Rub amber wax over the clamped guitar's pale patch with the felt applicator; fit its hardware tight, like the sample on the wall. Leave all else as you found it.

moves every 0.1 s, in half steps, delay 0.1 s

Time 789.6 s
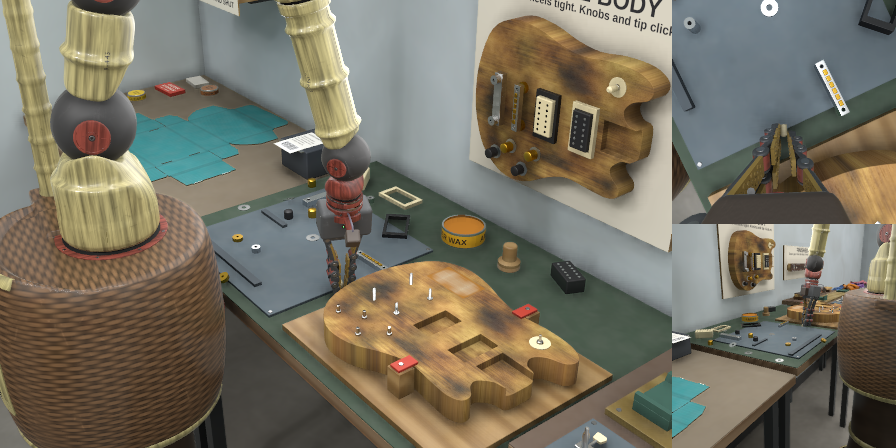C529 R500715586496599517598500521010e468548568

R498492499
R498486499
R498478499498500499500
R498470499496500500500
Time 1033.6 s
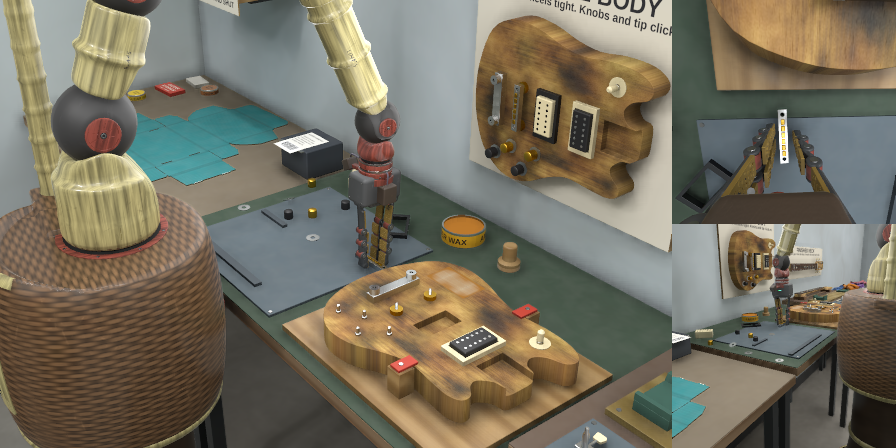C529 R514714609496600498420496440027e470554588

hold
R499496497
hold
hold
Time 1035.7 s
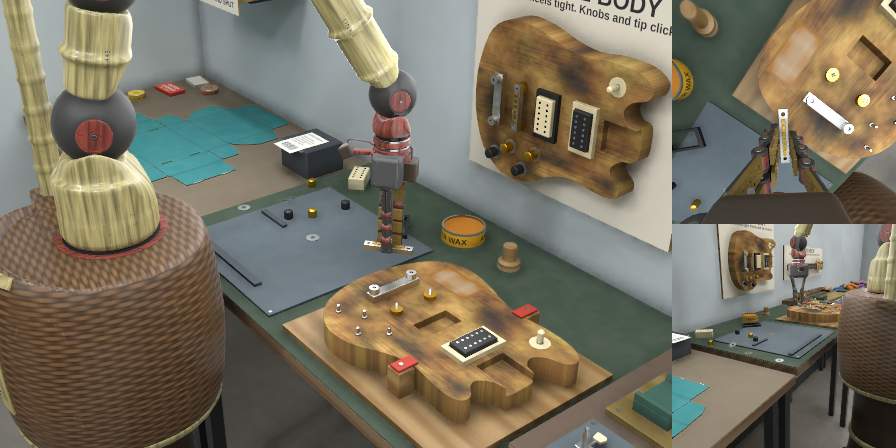C529 R522692582498600500480499402013e462539569

R532498385501410498500
R527508403499424497500
R519512426499442497500
R509512455498464499500
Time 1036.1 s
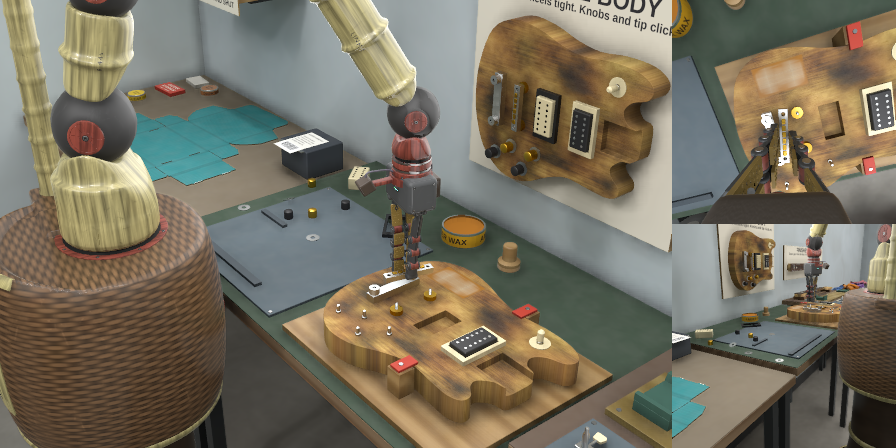C529 R528691560499600501537501407013e465539557

R505508480498482499500
R500504496
hold
hold
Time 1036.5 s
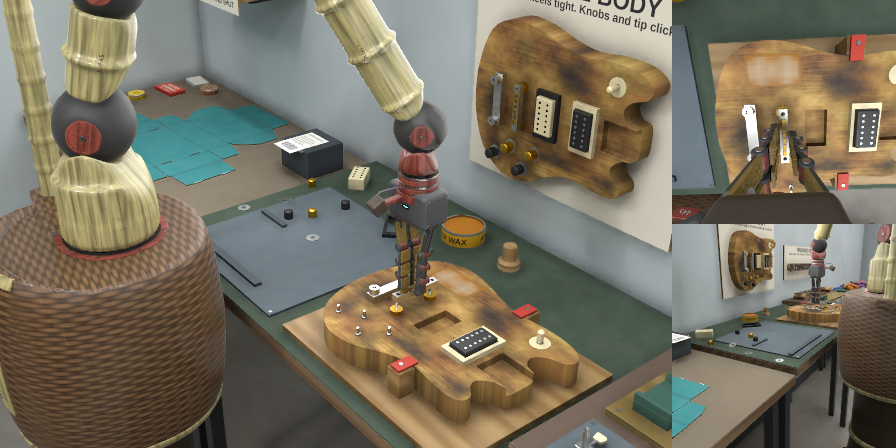C529 R530694552500600500557500418013e467541554

hold
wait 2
R496496503
hold
hold
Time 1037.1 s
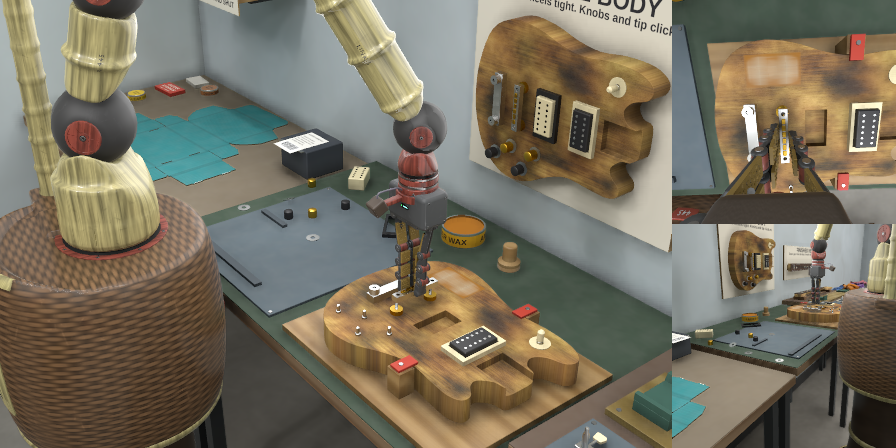C529 R530694552500600500557500418013e467541554

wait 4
R497498501
R495502502
R495506502498498499500
R496508500
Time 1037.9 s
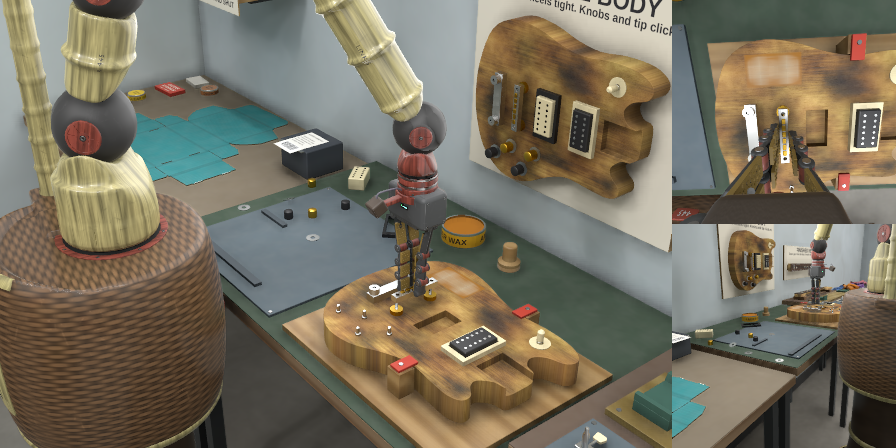C529 R530695552500600500557500418013e467541554

R497508501
R497508501
R497506501
R497506501
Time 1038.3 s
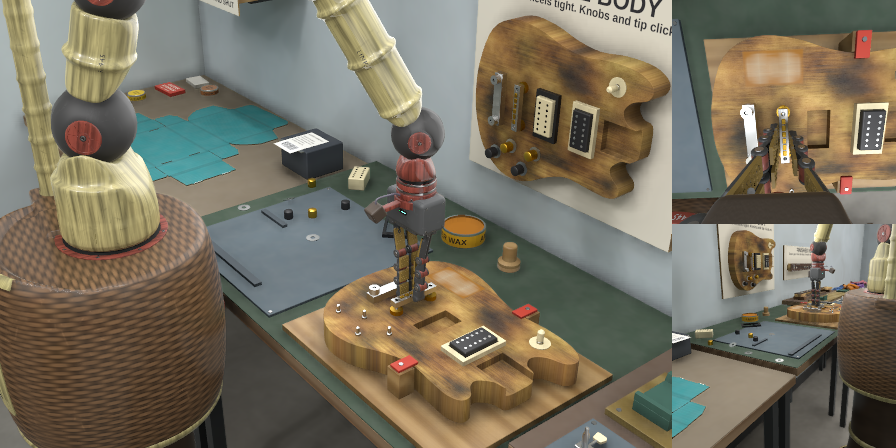C529 R530697552500600499558499418013e468543554

R497504501
hold
R497496501
hold
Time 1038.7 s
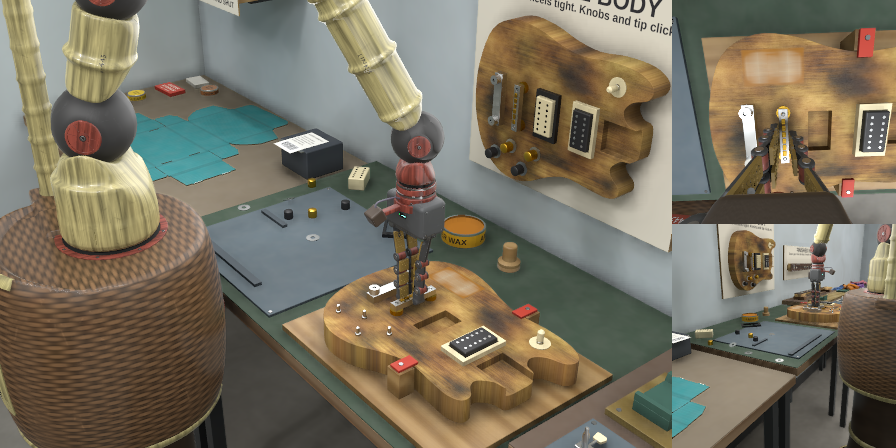C529 R530699552500600499558499418013e469544554

hold
hold
hold
hold
R497496501500500500510
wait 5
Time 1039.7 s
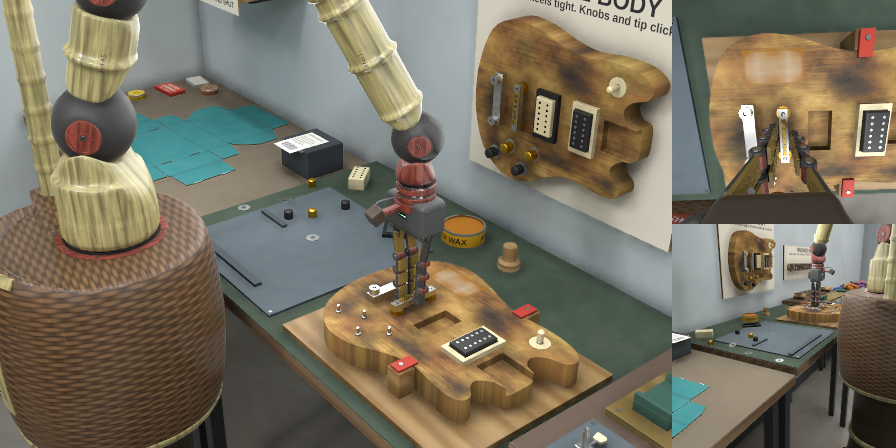C529 R530699552500600499558500418021e469543554

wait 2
R497494501
R497488501
R497480501
R498472503501500498529
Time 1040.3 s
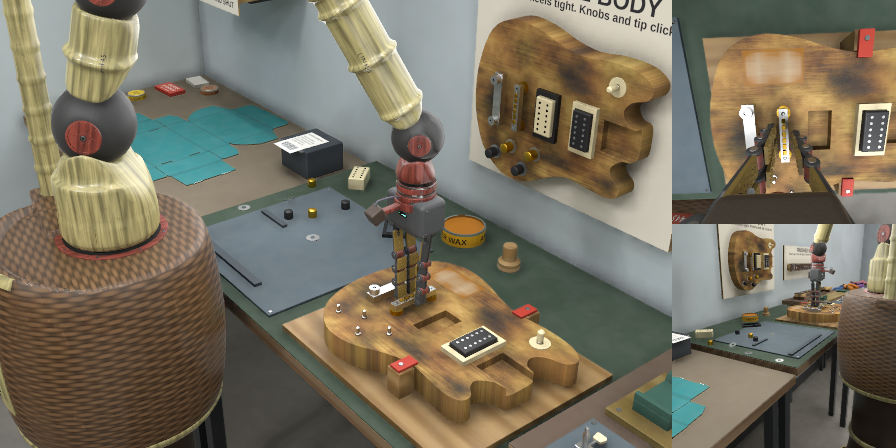C529 R530698552500600499558500418023e469543554

R495470518501498498500
R493472537500496500500
R491478566499492502500
R486486591500488500500
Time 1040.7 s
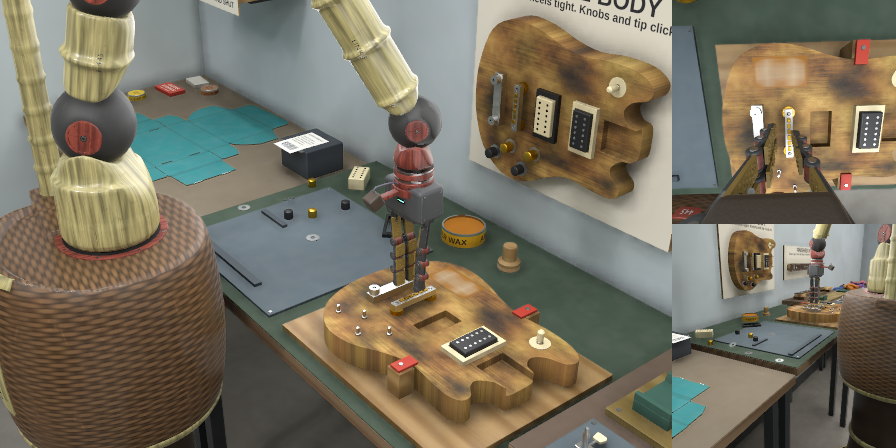C529 R529692556501600500559499419025e465540556

R482494609500484500500
R481498620500482500500
R481502624502482501500
R483506625503484499500
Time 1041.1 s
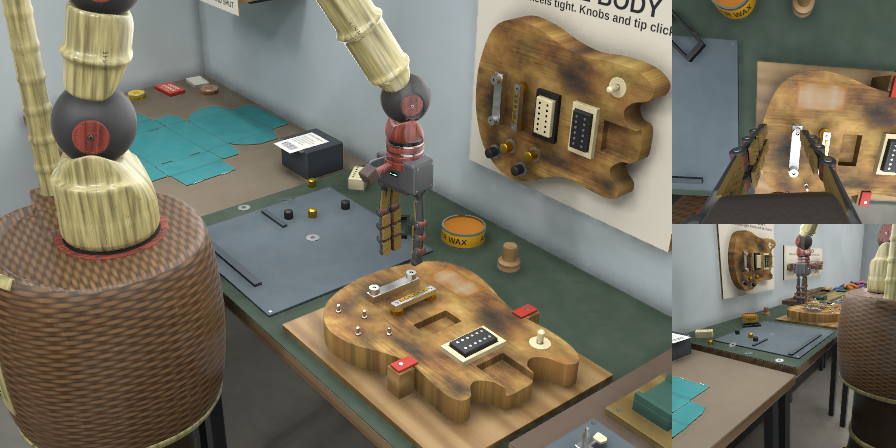C529 R527691578501600499567499426052e463539567

R483508625503484499500
R483510625502482501500
R481512624502482501500
R483512625504484500500
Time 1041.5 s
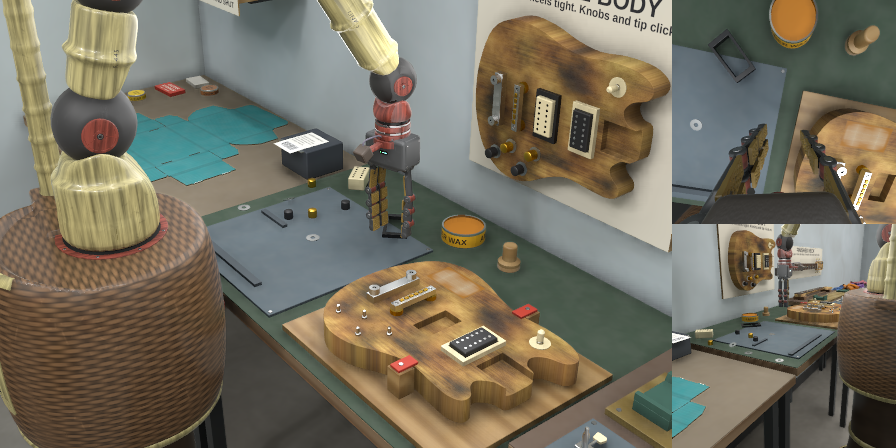C529 R523693606501600498576499435052e463542581

R484510624504484500500
R484510624503482499500
R482510623502482501500
R482510623502482501500
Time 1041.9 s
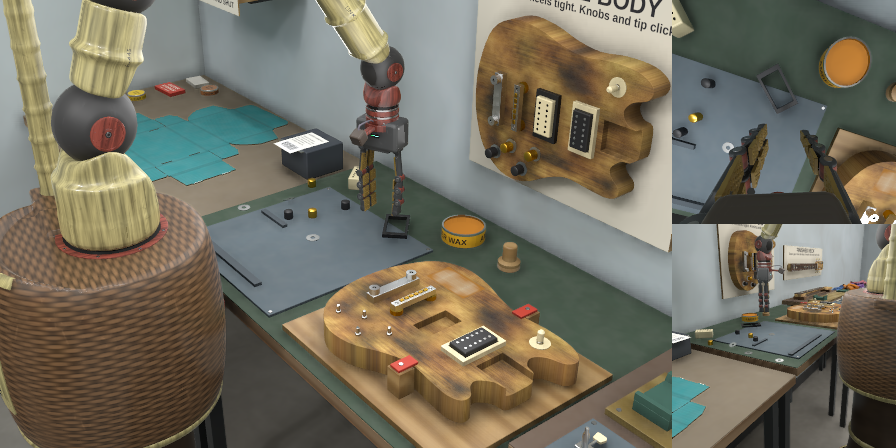C529 R520696633501600499584499445052e463547596

R485510622503482499500
R485512622504484500500
R484510624504484500500
R484510624503482499500
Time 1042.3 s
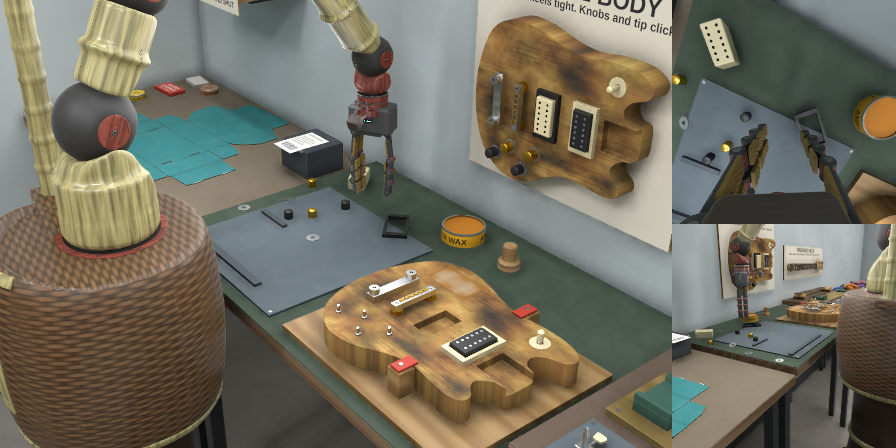C529 R517699660501600499590499457052e462555610

R484510624502482501500
R485510620502484501500
R488510608503486499500
R489508590503488499500
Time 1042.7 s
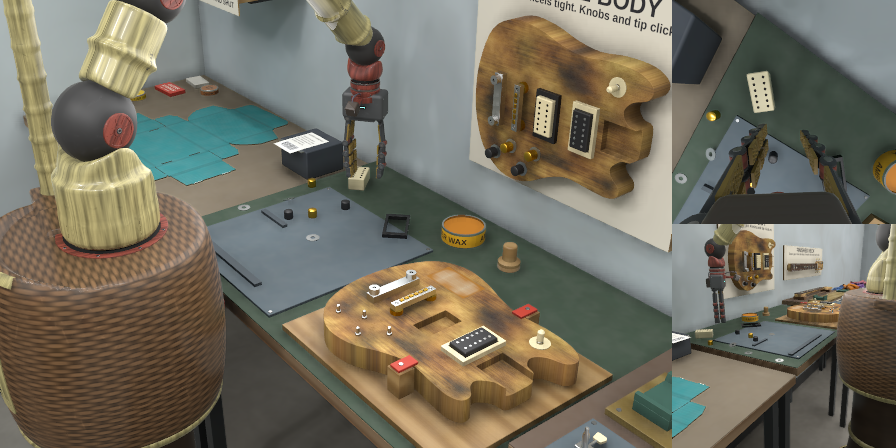C529 R514702684500600499594500467052e461566625

R492502560503490499500
R495498534
R498498512503498499500
hold
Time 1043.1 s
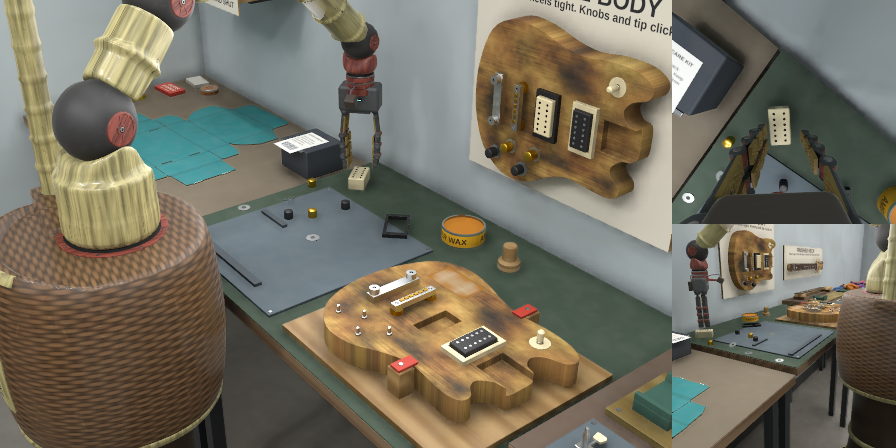C529 R512704702501600499597499475052e460573633

hold
hold
hold
hold
R501494494
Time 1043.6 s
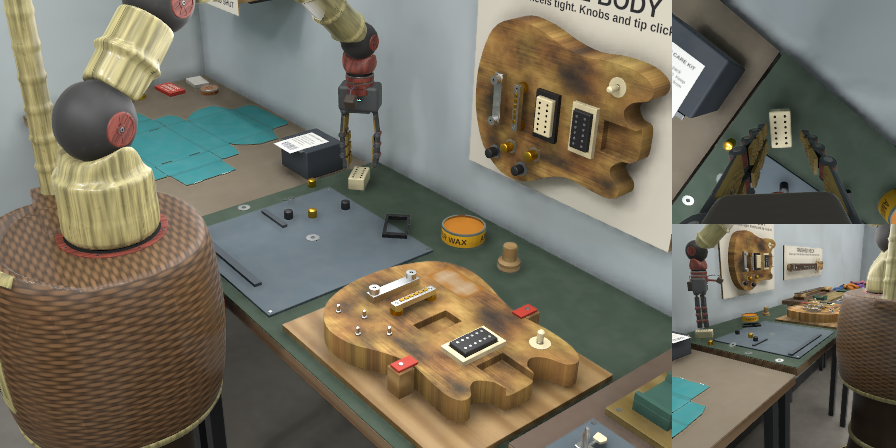C529 R512704703501600500597499475052e460573633

hold
hold
hold
hold
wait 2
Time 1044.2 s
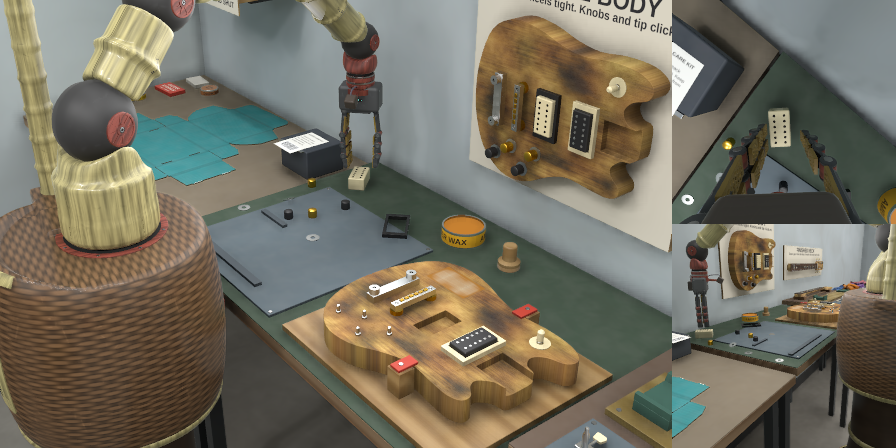C529 R512704703501600500597499475052e460573633

R498498499
R498500499
R496506500502498501500
R493510501
R493514501
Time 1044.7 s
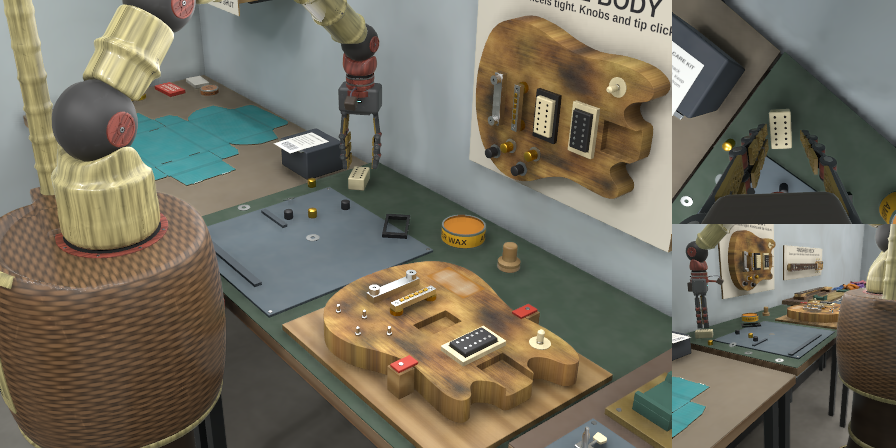C529 R512705703501600500597500476052e460574633

R494516503
R495518502
R498518499
R499512497
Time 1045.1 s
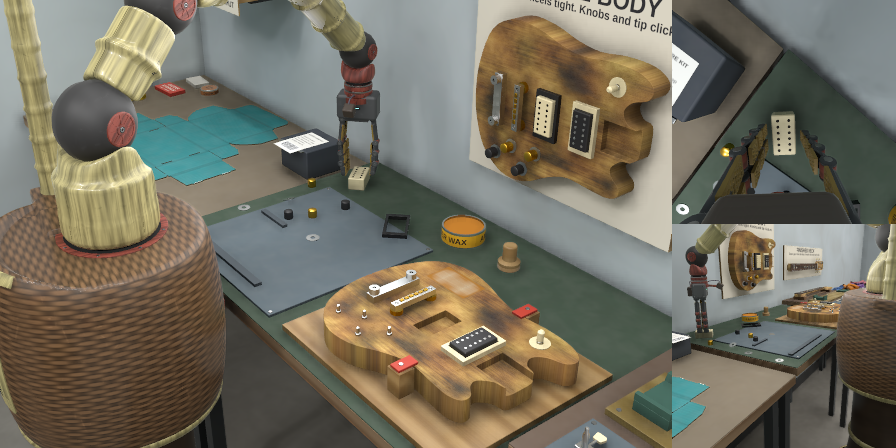C529 R511709704500600500597500476052e460577635

R497508496
hold
R499498497499500502500
R499496497499500502460
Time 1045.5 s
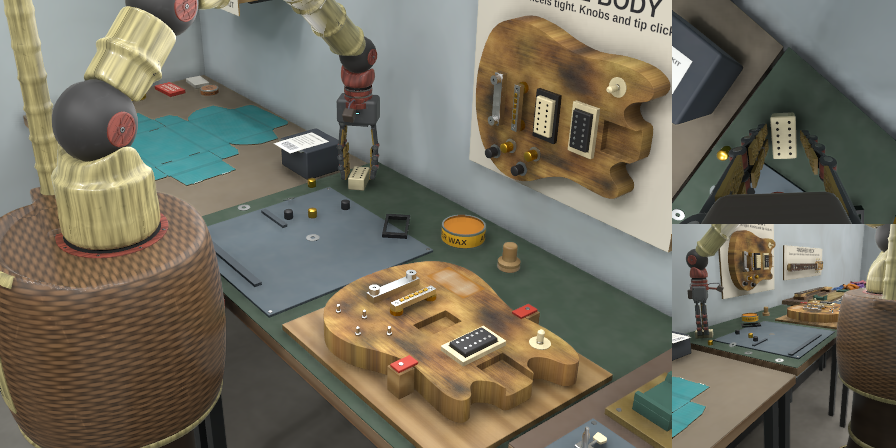C529 R511712704500600500597500476052e461578635

R499496497500500500460
R499496497501500498460
hold
R497496496500500500460
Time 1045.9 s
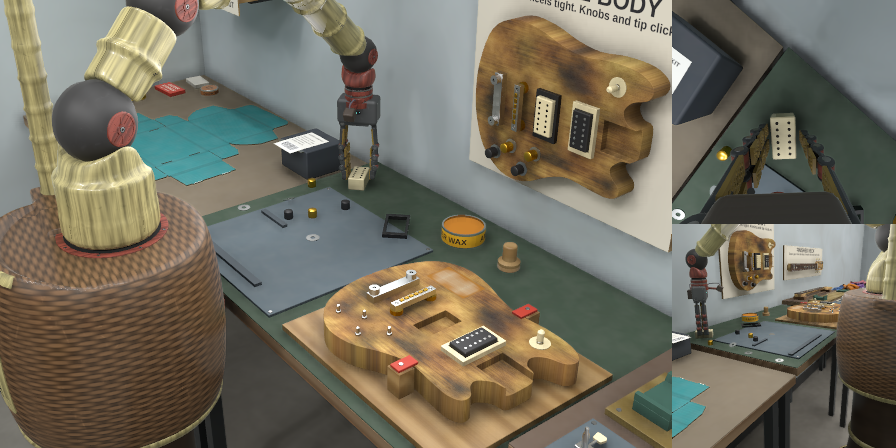C529 R511712704500600500597500476046e461579635

R499496497500500500460
R499496497500500500490
R499496497500500500490
R499496497502500501490
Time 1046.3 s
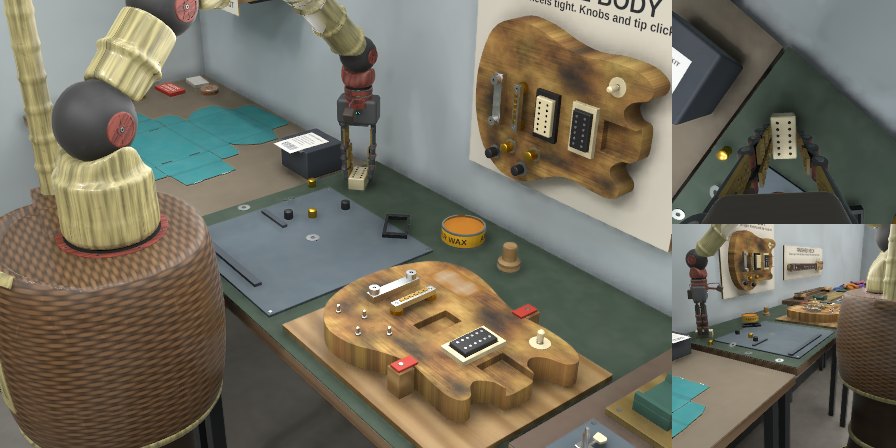C529 R511712704500600500597500476038e461579635

hold
R499496497500500500500
hold
hold
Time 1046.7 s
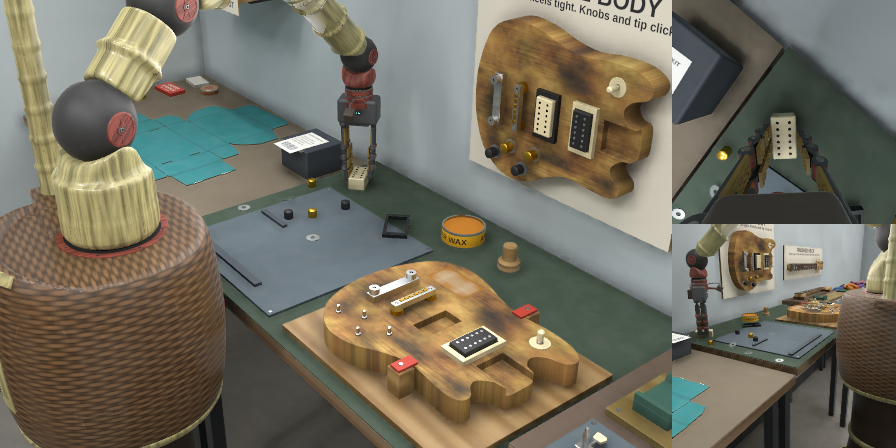C529 R511712704500600500597500476038e461579635

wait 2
R497492496
R497490496
R499484497
R500478496
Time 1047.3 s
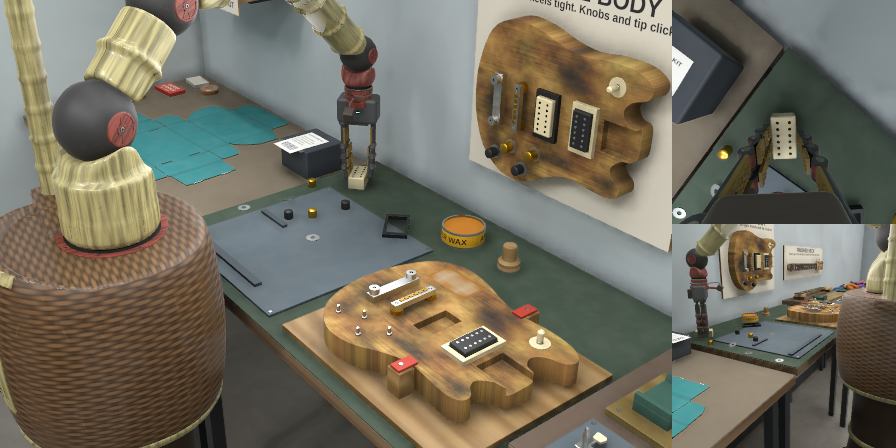C529 R511711704500600500597500476038e461578635

R503472483500502500500
R504470463500504500500
R510468437500508500500
R516470410500510500500
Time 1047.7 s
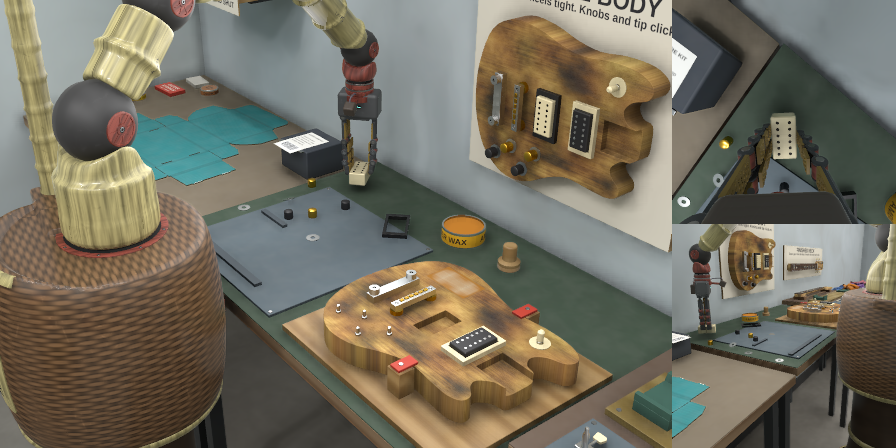C529 R511707701500600500597500475038e461573632

R519470392500512500500
R519472380499514502500
R520474378499516502500
R521476377497516501500
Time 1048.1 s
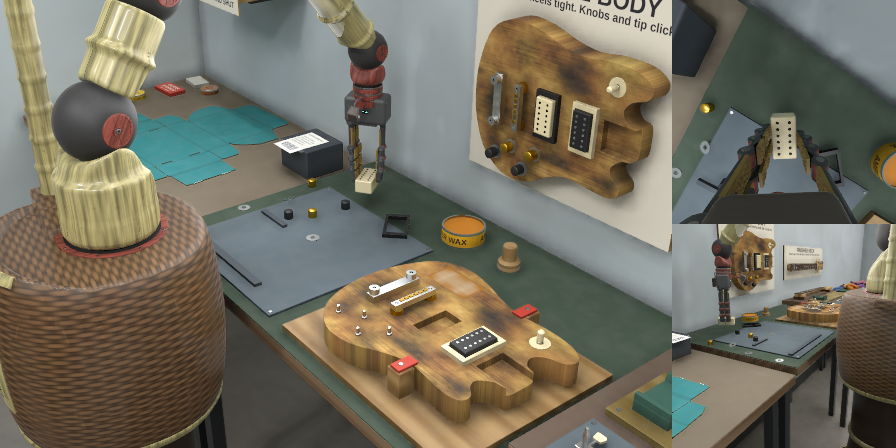C529 R515701679500600501594501466038e462561620

R521478377497516501500
R521476377498516499500
R522476375498516499500
R522476375497514501500
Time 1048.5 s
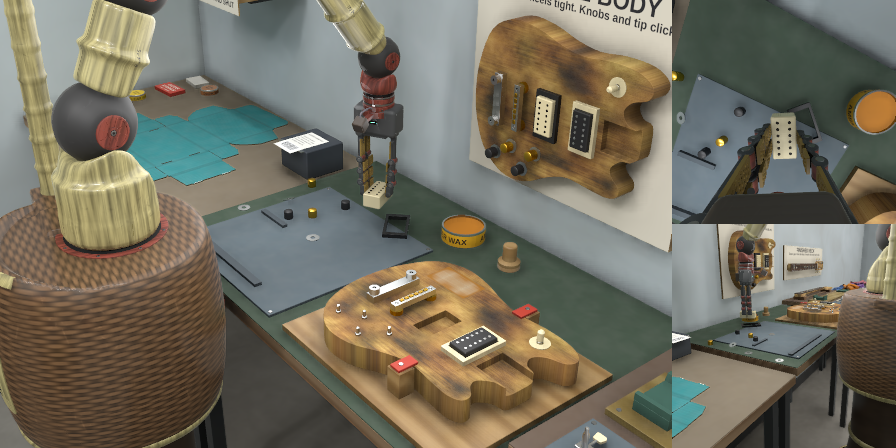C529 R520697649500600501589501454038e463552605

R522478375497514501500
R524478376497516501500
R523476377498516499500
R521478377498516499500
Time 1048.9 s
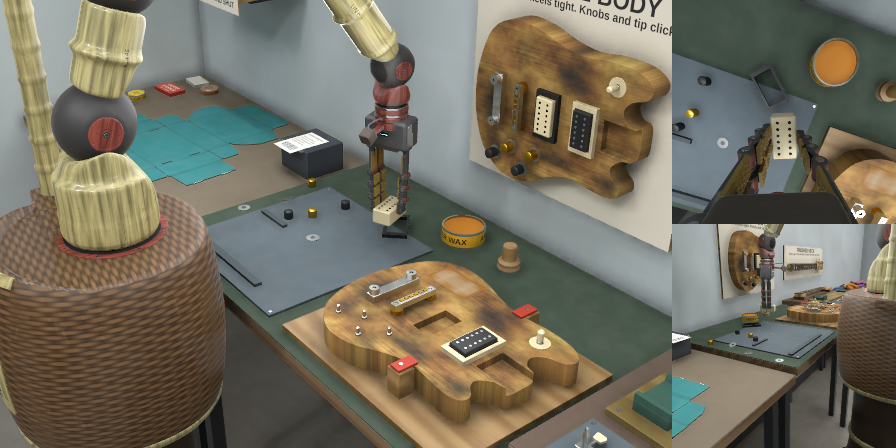C529 R525692622500600501583501444038e464545590

R522478375498514499500
R522478375497514501500
R524480376497516501500
R524482376497516501500
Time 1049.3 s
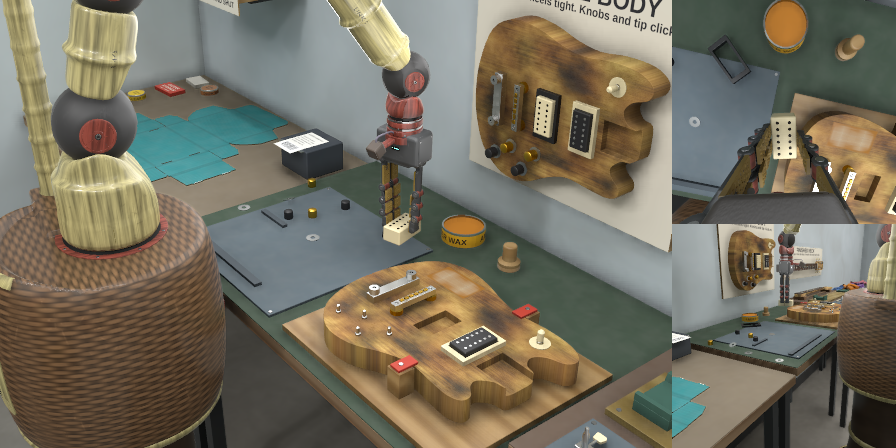C529 R529688596500600501576501435038e463540576

R522488375498516499500
R522492375498516499500
R522494375497516501500
R523498377497514501500
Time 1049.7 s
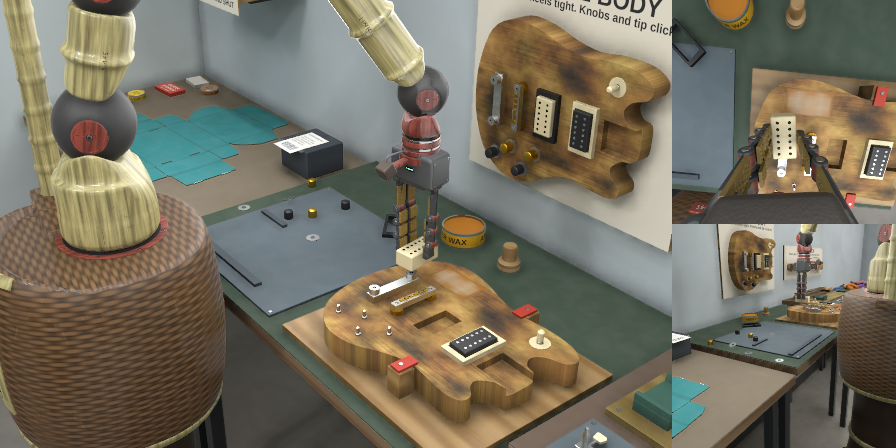C529 R533687569500600501567501426038e464539563

R522508384498514499500
R519518396498514499500
R515526419498510499500
R511530444497506498500
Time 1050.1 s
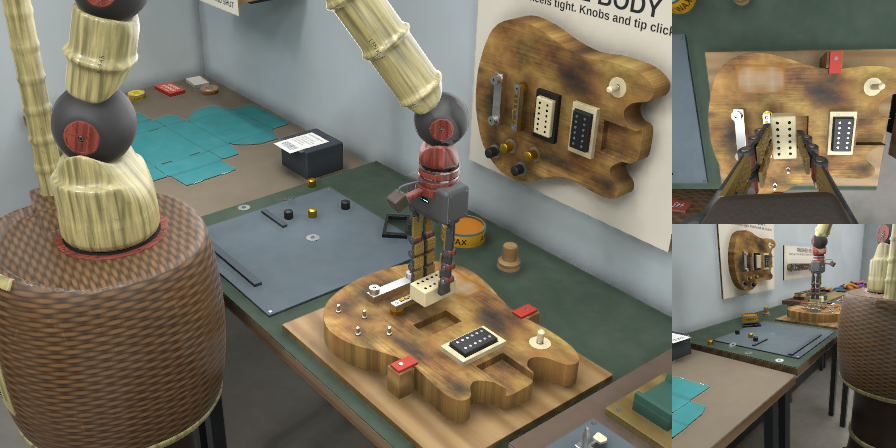C529 R537689547500600502560502420038e468541551

R505524471496504500500
R501514489
R498506499
R497500501501500498500
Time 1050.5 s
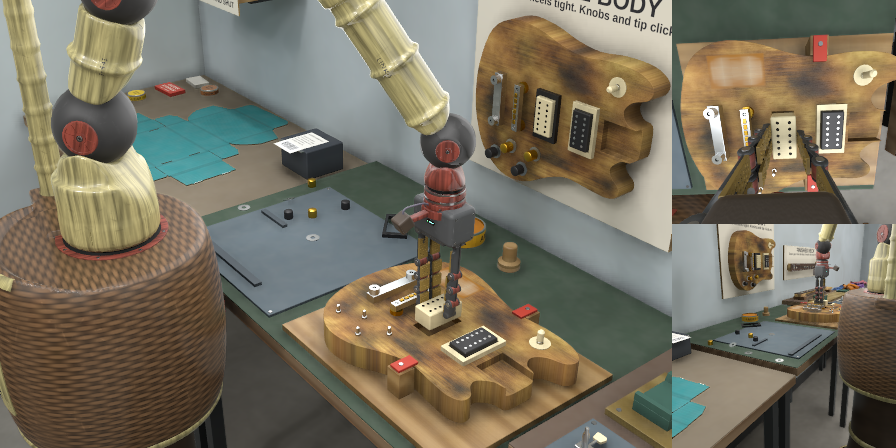C529 R539695539499600500557500418038e472545547

hold
hold
hold
hold
R498496503
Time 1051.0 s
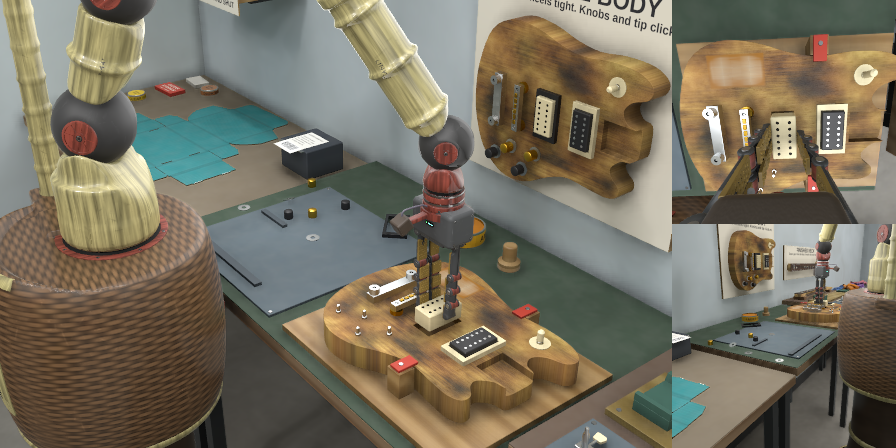C529 R539695539500600501557500418038e472545547

hold
R496494503
hold
hold
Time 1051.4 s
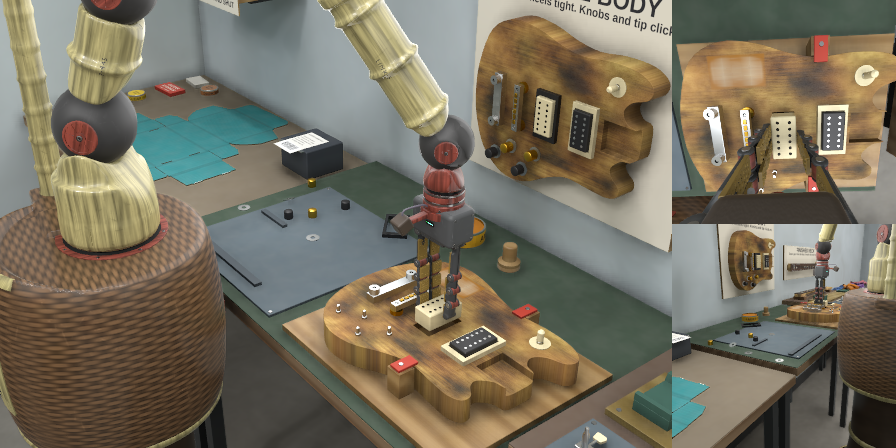C529 R539695539500600500557500418038e472545547

hold
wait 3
R497498501
R497502501
R497506501498500499500
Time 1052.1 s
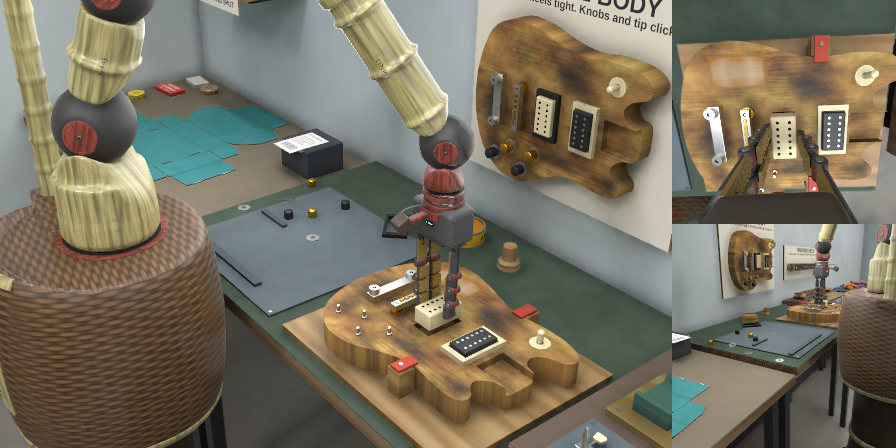C529 R539696539500600500557500418038e472545547

R497506501
R497506501
R497506501
R497506501
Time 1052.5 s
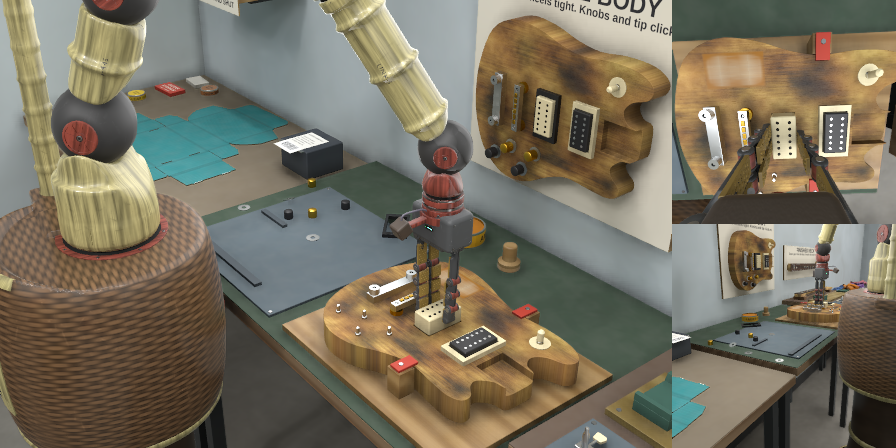C529 R539698539500600500557500418038e473546547

R497506501
R497506501
R497506501
R497504501
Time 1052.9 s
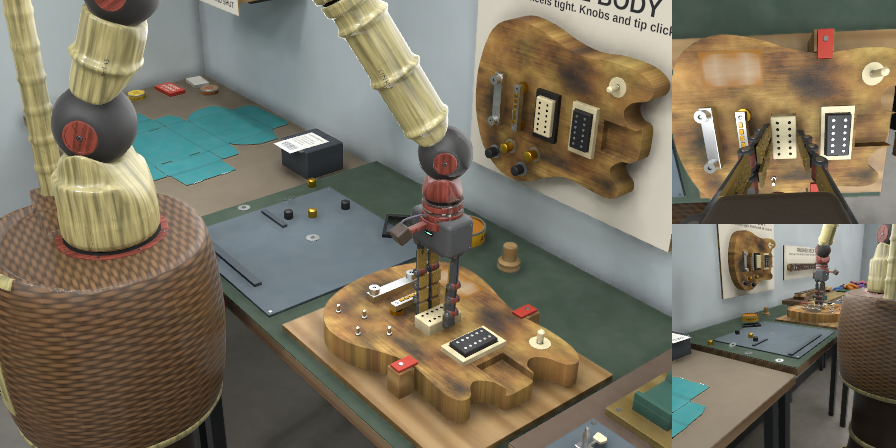C529 R539700539500600500557500418038e474548547

hold
hold
R497496501
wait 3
R497496501500500500510
R497498501500500500509
hold
hold
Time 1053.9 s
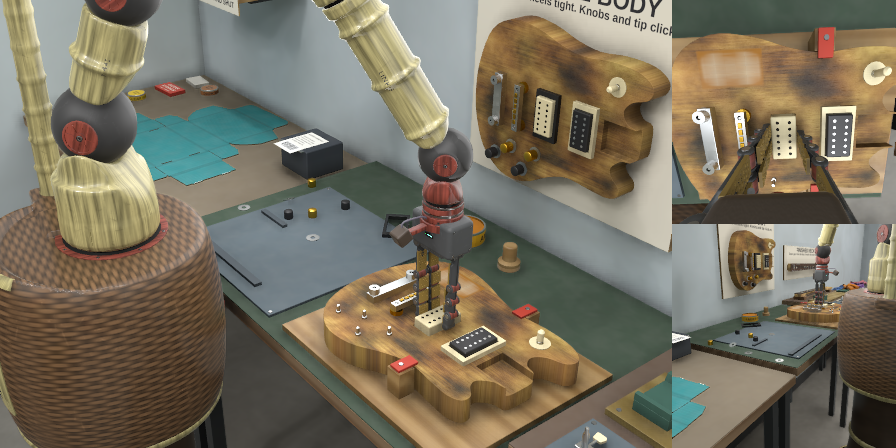C529 R539701539500600500557500418038e475548547

hold
hold
hold
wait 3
R497492501
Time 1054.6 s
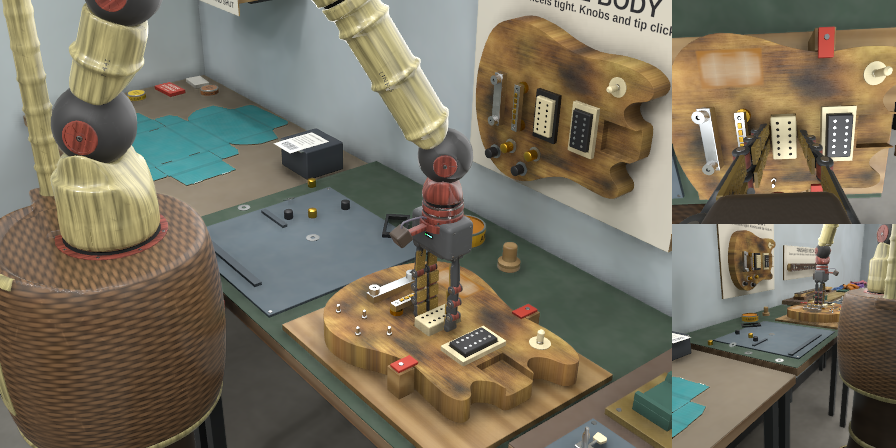C529 R539701539500600500557500418047e475548547

R497488501
R497478501
R497470505500500500519
R495464520500496500500
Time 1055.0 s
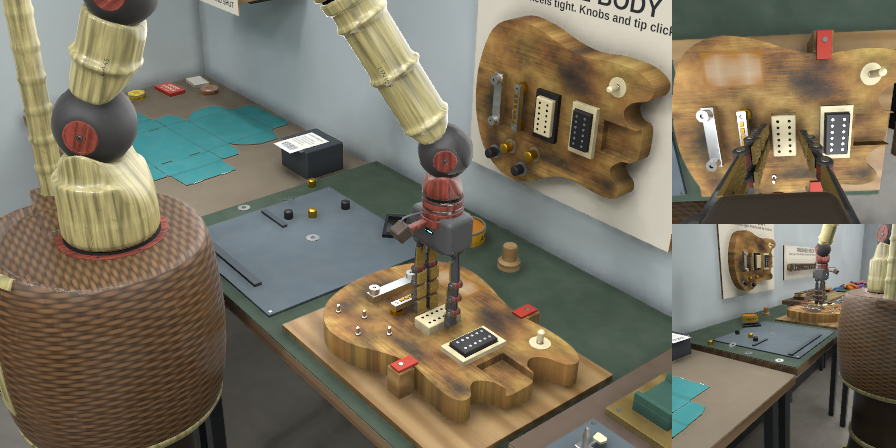C529 R539698539500600500557500418047e474547547

R494464540500492500500
R491470569500486500500
R487480593500480500500
R485488613500476500500
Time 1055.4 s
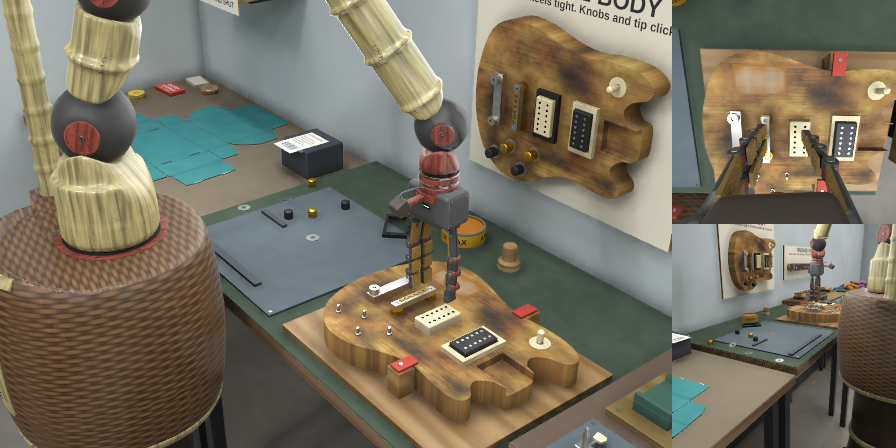C529 R538692550500600500564500423060e470543552

R484494624502472501500
R483500628502472501500
R483506628502472501500
R484514626502472501500
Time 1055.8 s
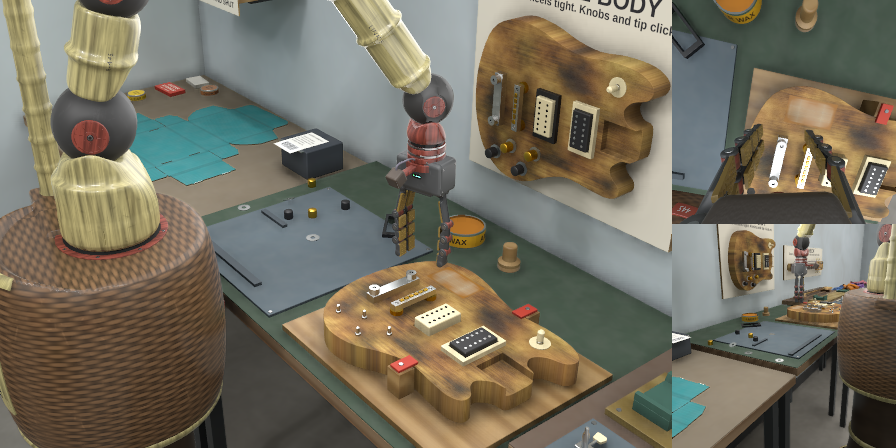C529 R536691574500600499576499435066e468542565

R484522626502472501500
R485528625503474499500
R484532624503474499500
R485532625503472499500
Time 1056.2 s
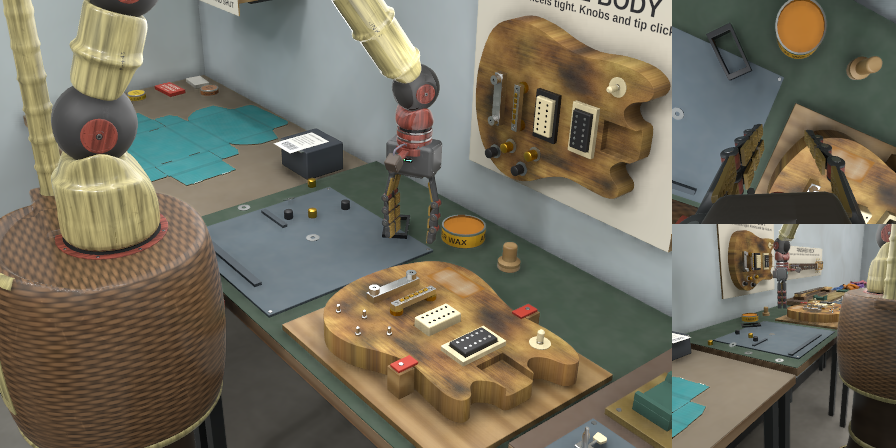C529 R533697605500600499589499454066e469546579

R486532623503472499500
R485532620502474501500
R486532616502474501500
R488528599503478499500
